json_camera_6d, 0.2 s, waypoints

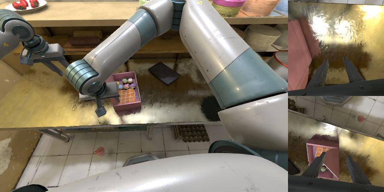R -168 23 523, -7 27 96, -98 15 -11, 67. L -421 -128 576, -5 36 93, -98 17 -12, 48. Base. Head -12 54. Camera 662, 0 -58 -81
{"right": {"position": [-0.168, 0.023, 0.523], "rotation": [0.176, 0.950, -0.257, -0.982, 0.152, -0.112], "gripper": 0.067}, "left": {"position": [-0.421, -0.128, 0.576], "rotation": [0.199, 0.920, -0.338, -0.979, 0.167, -0.120], "gripper": 0.048}, "base": [0.000, 0.000, 0.000], "head": [-0.201, 0.948]}

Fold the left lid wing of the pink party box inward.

{"right": {"position": [-0.180, 0.021, 0.529], "rotation": [0.180, 0.949, -0.258, -0.981, 0.155, -0.115], "gripper": 0.064}, "left": {"position": [-0.421, -0.129, 0.576], "rotation": [0.199, 0.920, -0.338, -0.979, 0.167, -0.120], "gripper": 0.048}, "base": [0.000, 0.000, 0.000], "head": [-0.200, 0.948]}
